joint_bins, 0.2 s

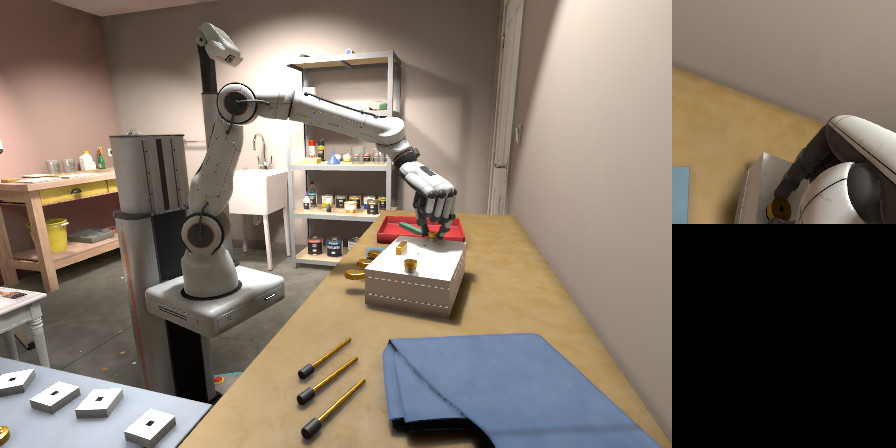R joints -38 13 95 -51 59 49, 608 323 114, 1 1 -100, 99 -17 0, 10, tips 18 44 176, 23 86 178, 9 64 89, -14 61 79, -31 60 72. Torso joints 375. Base. Camera 931 -649 385, -54 81 -24, 84 55 -2

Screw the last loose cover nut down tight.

126 130 125 122 136 138 0 129 128 128 128 128 128 128 128 128 128 128 128 128 128 128 128 128 128 128
